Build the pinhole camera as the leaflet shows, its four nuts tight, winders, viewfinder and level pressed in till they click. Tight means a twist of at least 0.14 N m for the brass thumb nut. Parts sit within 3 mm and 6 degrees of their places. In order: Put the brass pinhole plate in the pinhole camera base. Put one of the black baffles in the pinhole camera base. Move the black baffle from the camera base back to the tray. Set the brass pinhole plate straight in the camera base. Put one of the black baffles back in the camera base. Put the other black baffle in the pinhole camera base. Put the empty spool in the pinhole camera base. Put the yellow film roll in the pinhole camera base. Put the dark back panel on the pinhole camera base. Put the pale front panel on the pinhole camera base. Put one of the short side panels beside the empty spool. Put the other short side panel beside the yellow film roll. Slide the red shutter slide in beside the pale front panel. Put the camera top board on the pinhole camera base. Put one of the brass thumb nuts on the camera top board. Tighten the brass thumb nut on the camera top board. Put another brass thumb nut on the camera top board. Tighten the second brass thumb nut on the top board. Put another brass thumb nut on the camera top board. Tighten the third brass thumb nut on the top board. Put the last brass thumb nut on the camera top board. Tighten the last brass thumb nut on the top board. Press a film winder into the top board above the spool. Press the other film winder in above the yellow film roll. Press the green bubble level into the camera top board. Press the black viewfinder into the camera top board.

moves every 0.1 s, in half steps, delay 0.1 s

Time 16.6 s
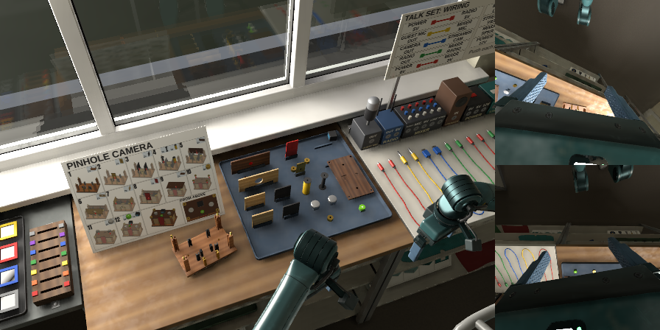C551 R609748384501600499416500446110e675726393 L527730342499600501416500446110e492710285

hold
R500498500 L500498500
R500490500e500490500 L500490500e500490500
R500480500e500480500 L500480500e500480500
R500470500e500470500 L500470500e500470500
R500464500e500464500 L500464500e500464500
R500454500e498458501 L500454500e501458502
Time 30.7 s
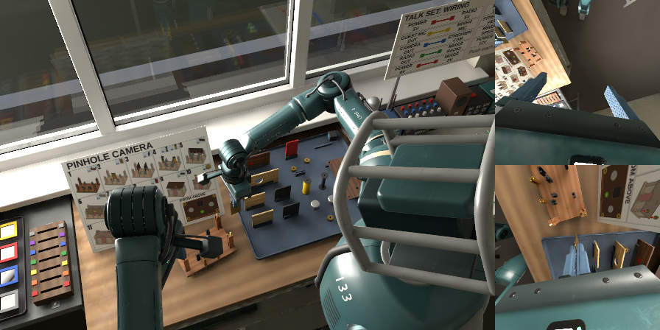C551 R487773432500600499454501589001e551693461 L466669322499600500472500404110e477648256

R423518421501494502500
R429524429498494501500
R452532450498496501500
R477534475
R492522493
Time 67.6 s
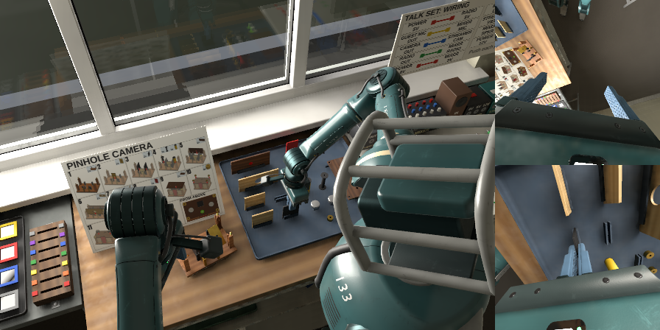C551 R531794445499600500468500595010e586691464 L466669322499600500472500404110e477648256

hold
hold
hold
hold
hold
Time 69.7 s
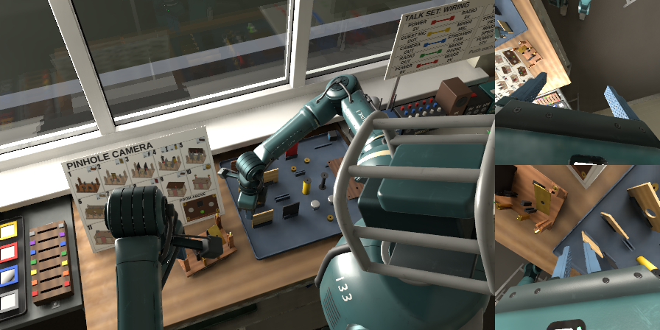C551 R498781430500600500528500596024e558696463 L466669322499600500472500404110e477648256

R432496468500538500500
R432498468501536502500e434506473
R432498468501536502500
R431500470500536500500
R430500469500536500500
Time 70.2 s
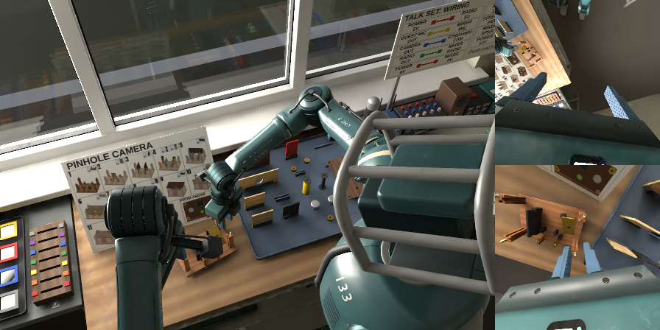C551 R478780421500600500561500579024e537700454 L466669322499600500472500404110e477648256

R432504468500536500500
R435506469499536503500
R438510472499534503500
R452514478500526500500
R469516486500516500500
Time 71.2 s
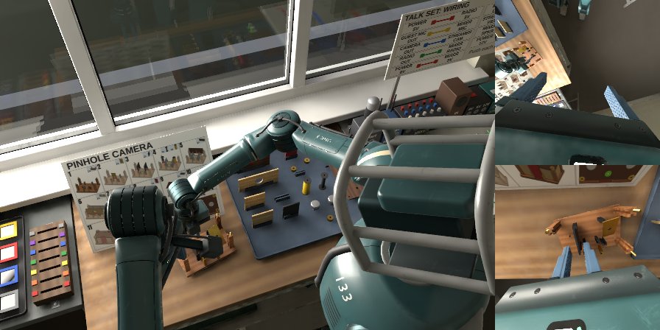C551 R458784412500600500586500551024e522705441 L466669322499600500472500404110e477648256

R500524500
R500530500
R500530500
R500528500
R498522501
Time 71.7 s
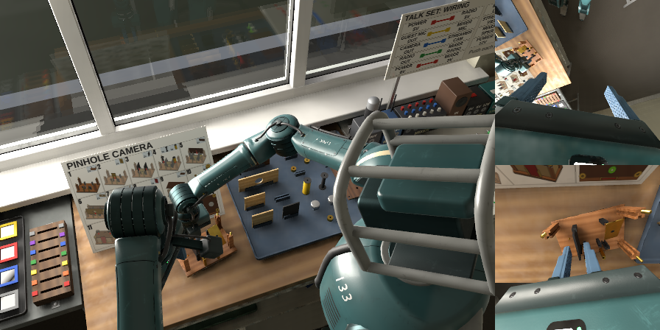C551 R458790412500600500586500551024e521707439 L466669322499600500472500404110e477648256

R500514500
hold
hold
R500500500500500500476
hold
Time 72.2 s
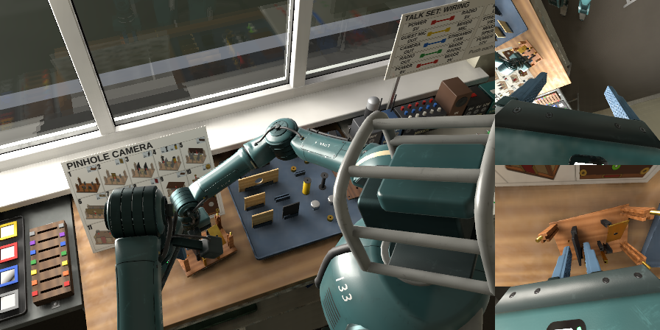C551 R458793412500600500586500551024e521709438 L466669322499600500472500404110e477648256

hold
hold
hold
hold
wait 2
R500478500
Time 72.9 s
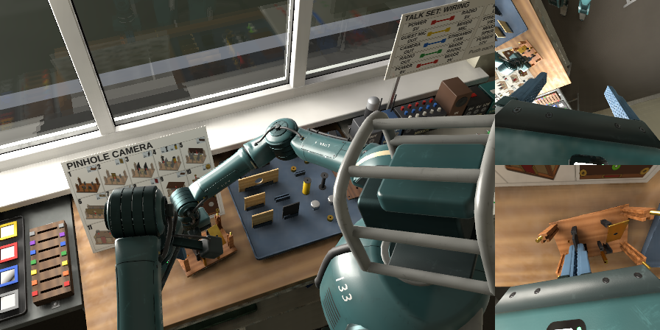C551 R458793412500600500586500551003e521709438 L466669322499600500472500404110e477648256

R500456500
R501440502
R504436505500498500500
R521434517499488498500
R543434531499476498500
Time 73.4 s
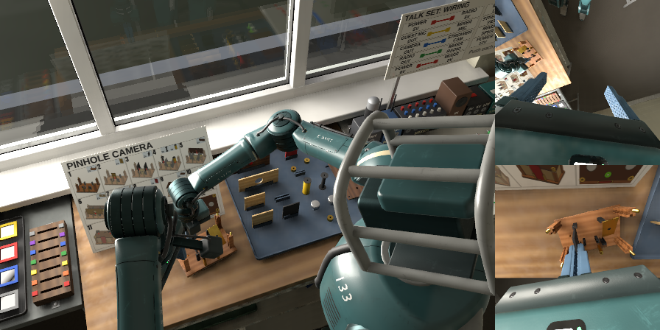C551 R458782412499600500586500551003e523704442 L466669322499600500472500404110e477648256

R558446544500468500500
R565460549500464500500
R568470550501462497500e566472546
R567478548501462497500e565474540
R565484549500462500500
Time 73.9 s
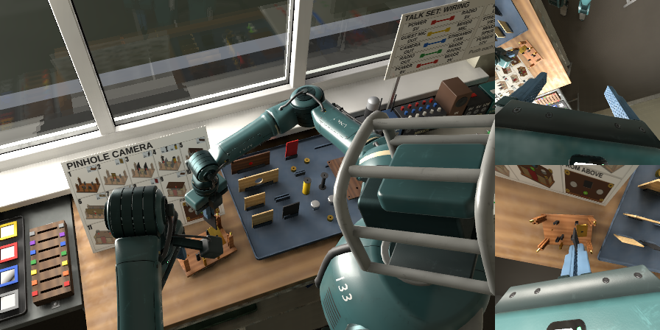C551 R473768423500600500568500574003e538695455 L466669322499600500472500404110e477648256

R567490548499462498500
R567492548499462498500
R565494549502462499500
R565498549502462499500
R565502549500462500500
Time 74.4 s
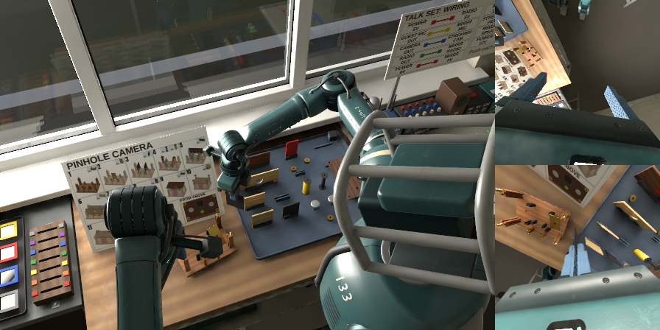C551 R492765437499600500534500594003e562691464 L466669322499600500472500404110e477648256

R565506549499462498500
R567510548501462497500
R568516550502462499500
R565522549500462500500
R566534551500460500500
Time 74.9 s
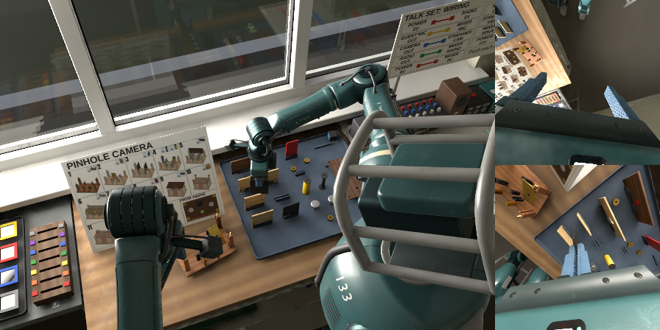C551 R508767449500600500503500600003e577689465 L466669322499600500472500404110e477648256

R565544549500462500500
R558560544500466500500
R547574535500472500500
R527570520502482499500
R511552508
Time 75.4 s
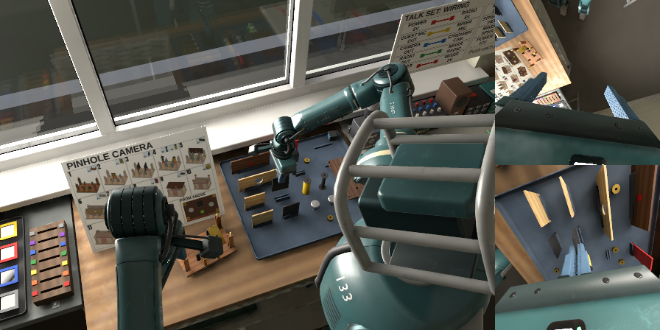C551 R524781461500600500471500596003e589688464 L466669322499600500472500404110e477648256

R503528501
hold
hold
hold
hold
R500502500498500501500
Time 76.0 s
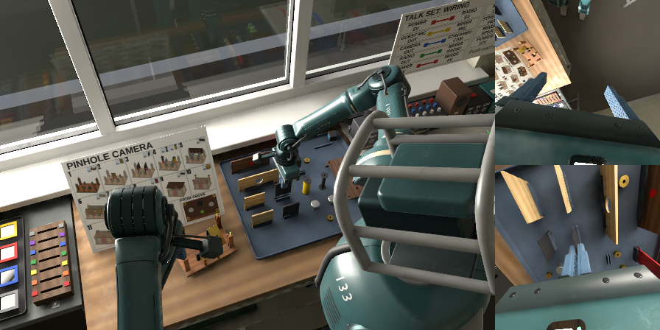C551 R526788462500600500469500595003e586690464 L466669322499600500472500404110e477648256

R499506498
R500510500
R500510500
R500508500
R499508498
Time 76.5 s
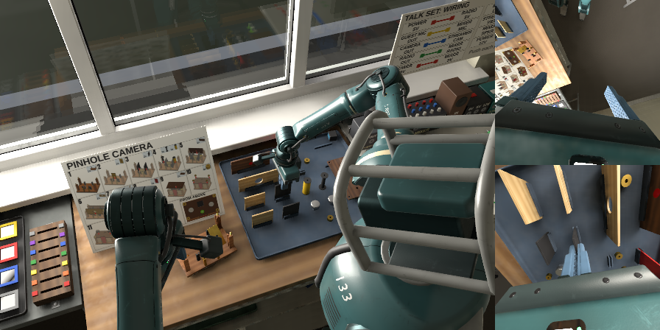C551 R526790462500600500469500595003e586690464 L466669322499600500472500404110e477648256

R500508500
R500508500
hold
R500502500
hold
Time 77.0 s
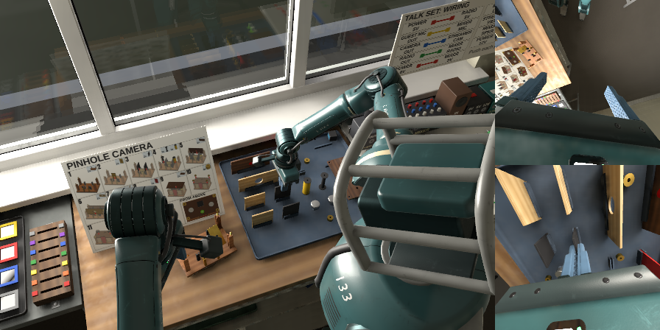C551 R526792461500600500469500595003e585691465 L466669322499600500472500404110e477648256

hold
R500504500
R500510500
R500512500
R500512500501500502515
R500508500501500502507
hold
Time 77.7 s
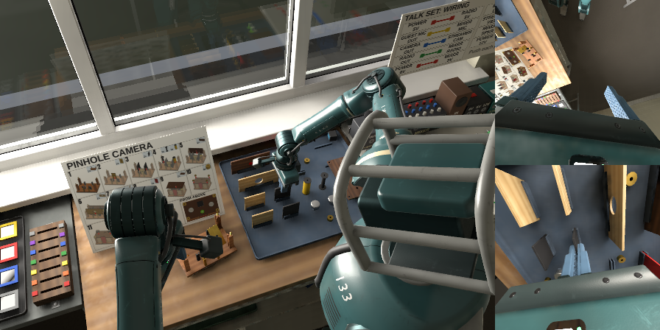C551 R526794461499600500469500595004e584691465 L466669322499600500472500404110e477648256

hold
hold
hold
hold
R500478500
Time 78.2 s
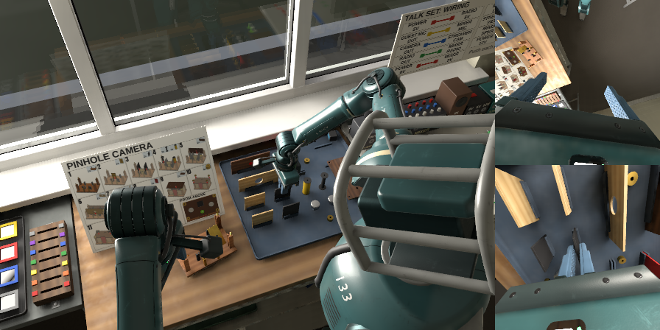C551 R526794461499600500469500595010e584692465 L466669322499600500472500404110e477648256

R496460497
R482462489500512500500
R467474478499524498530
R452484469501532497500
R446488466501536497500e451510503
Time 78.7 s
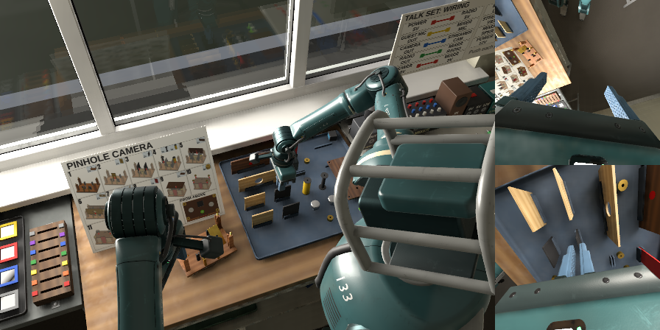C551 R522787459500600500477500597010e584690465 L466669322499600500472500404110e477648256

R445490464500538496500e444508502
R445488464500538496500e445508499
R447490463501538497500e446510497
R447492463499538498500
R445494462499538498500
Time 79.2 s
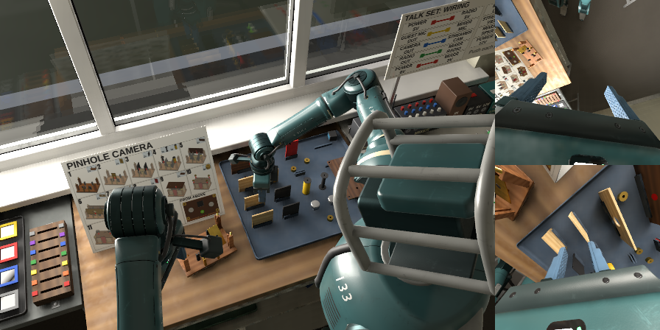C551 R508784450503600500511499599040e570693465 L466669322499600500472500404110e477648256

R445494462501538497500
R445494464501538497500
R445494464498538496500
R445494462498538496500
R446496461499538498500
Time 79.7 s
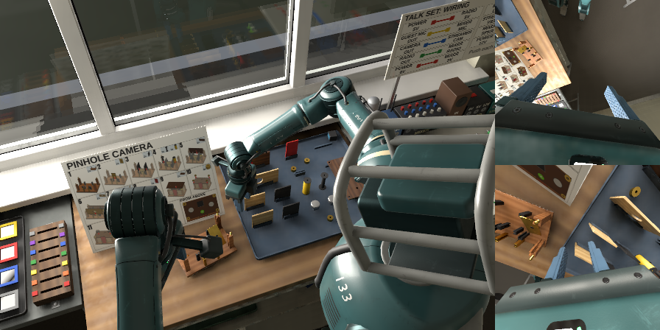C551 R492782439506600498548499588040e551697461 L466669322499600500472500404110e477648256

R445496462499538498500
R445498464499538498500
R447498463497536499500
R451500466497534499500e452504474
R460504472499528498500
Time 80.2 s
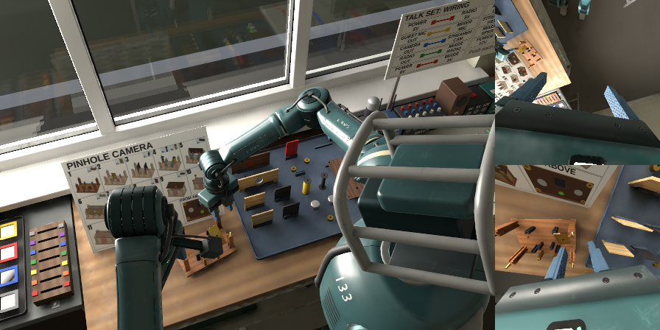C551 R477782429507600495575498566040e538700454 L466669322499600500472500404110e477648256

R471508480499520498500
R487506491
hold
R500500500
hold
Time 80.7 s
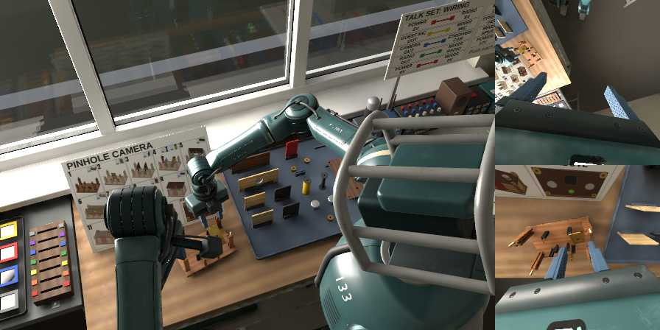C551 R472783426508599493583497556040e534701452 L466669322499600500472500404110e477648256

R500504500
R502520499
R504536498499500503500
R503544496
R504544498
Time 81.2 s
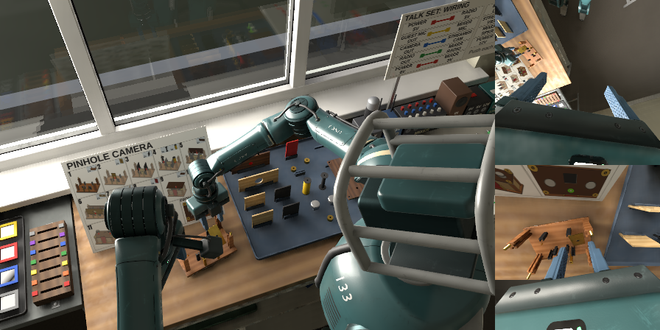C551 R472787425507600493583498556040e534703451 L466669322499600500472500404110e477648256

R501536497501498502500
R501530497
R502526499
R502524499
R502516499
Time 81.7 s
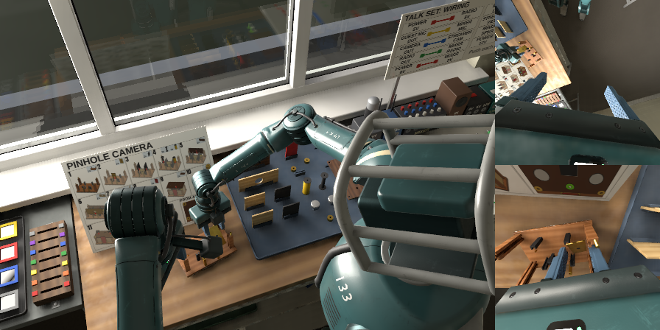C551 R473796425506600493582499557040e533707449 L466669322499600500472500404110e477648256

hold
hold
R500498500500500500460
hold
hold
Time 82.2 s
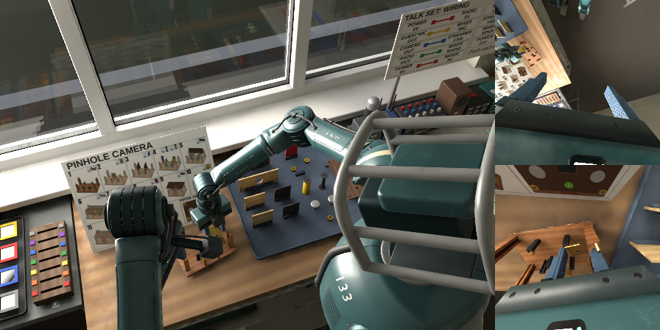C551 R473798425506600493582499557036e533708448 L466669322499600500472500404110e477648256

hold
hold
hold
R500480500
R500460500
R500446500
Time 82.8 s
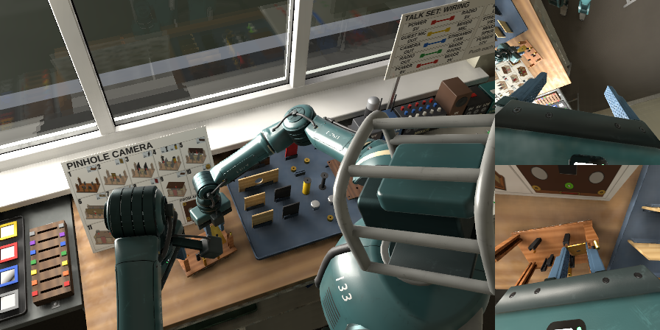C551 R473794425506600494582499557032e533706450 L466669322499600500472500404110e477648256

R499444498503500501500
R497454493510502507500
R495468489516502510500
R493480486520502515500
R491484485526502517500
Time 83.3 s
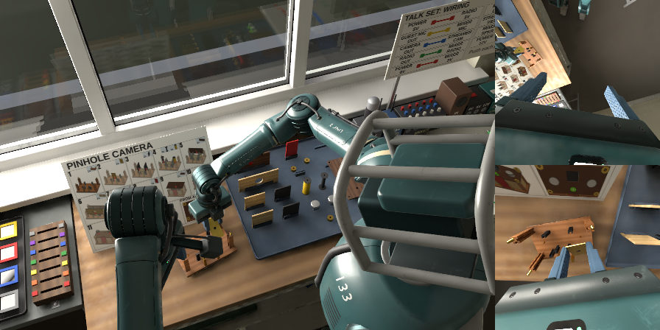C551 R472784423500600502583499556032e535701452 L466669322499600500472500404110e477648256

R492488482529502520500
R492488482530502521500e479492488
R491490480529502520500
R491492480529504520500
R491494480530504521500
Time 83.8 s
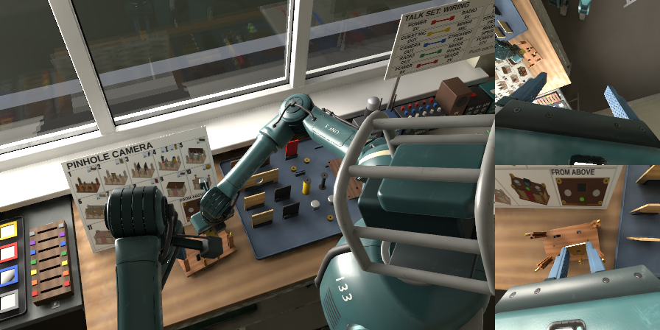C551 R470781418483594529584499554032e531699450 L466669322499600500472500404110e477648256

R492494482529502520500
R492496482531502519500
R492498479531502519500
R493500481526502519500
R494502487522502514500
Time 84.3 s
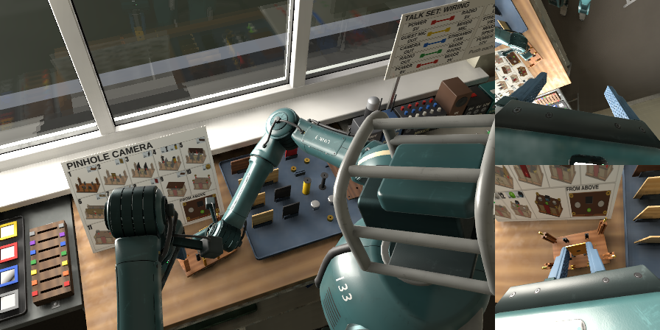C551 R467780413468578554586499552032e522703441 L466669322499600500472500404110e477648256

R496508491515502508500
R498516492510500507500
hold
R500504500503500501500
hold
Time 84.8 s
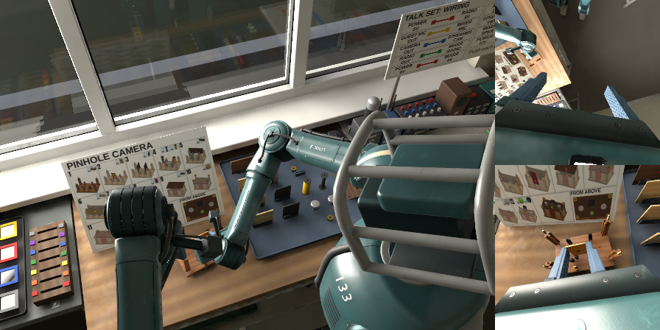C551 R467782412464570562586500551032e518708435 L466669322499600500472500404110e477648256

hold
hold
R500504500
R501508502
R501510502
R499510503e495500494
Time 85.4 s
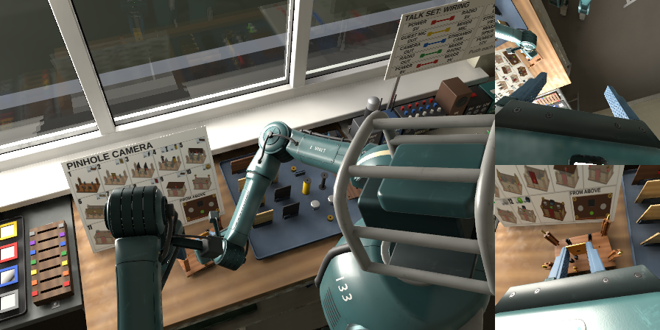C551 R467783412464569562586499551032e518708435 L466669322499600500472500404110e477648256

R498510501
R500508500
R502510499
R500510500
R500510500
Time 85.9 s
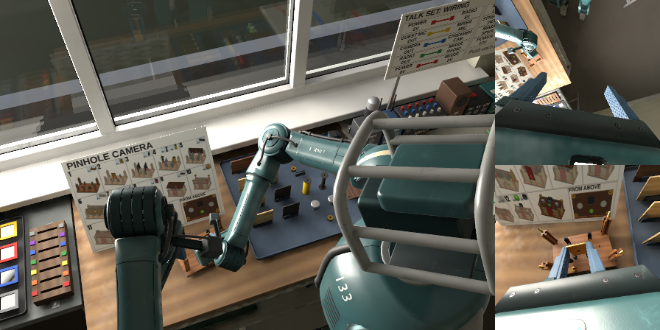C551 R467785412464569562586499551032e517709434 L466669322499600500472500404110e477648256

R500510500
hold
hold
hold
R500516500
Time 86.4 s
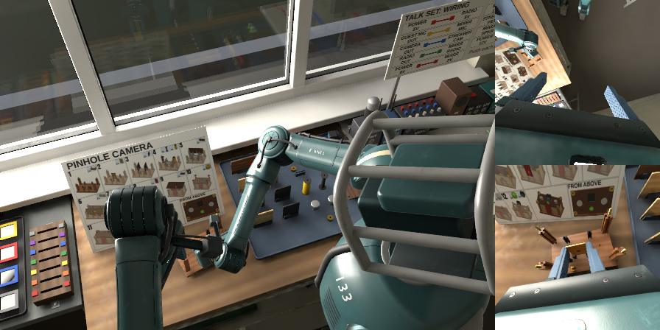C551 R467787412464569562586499551032e517710434 L466669322499600500472500404110e477648256

R500530500
R500532500
R500524500500500500514
R500514500500500500507
R500504500
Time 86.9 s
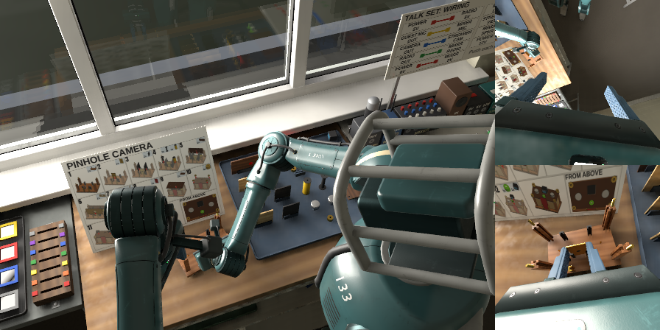C551 R467794412464569562586499551042e518714431 L466669322499600500472500404110e477648256

hold
hold
hold
R500478500
R501456502
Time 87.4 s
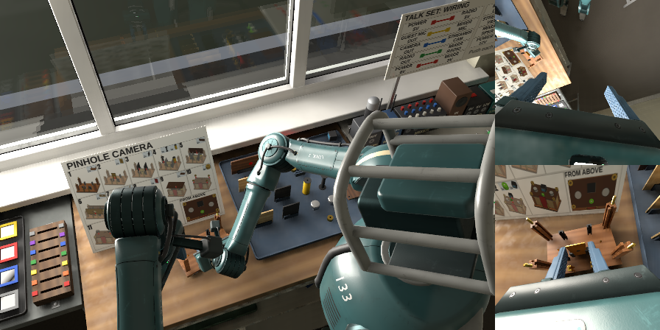C551 R467794412464569562586499551039e518714431 L466669322499600500472500404110e477648256

R507452506497496499500
R515460513496490495485
R527476525492480493500
R537488536487472491500e552456568
R545496541485468487500
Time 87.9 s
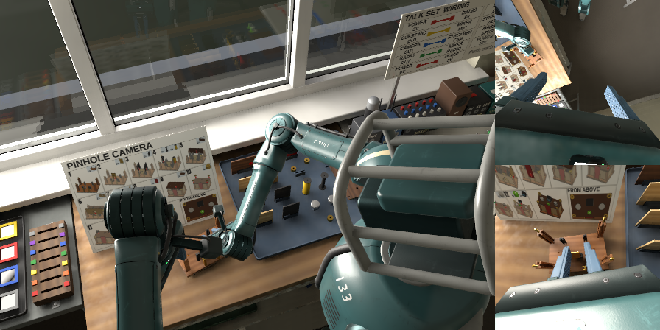C551 R471784416460574555580499560024e522706440 L466669322499600500472500404110e477648256

R547496540484466485500
R550498541486466484500
R551500542488466484500
R551500542488466484500
R550500541490466483500e593476538
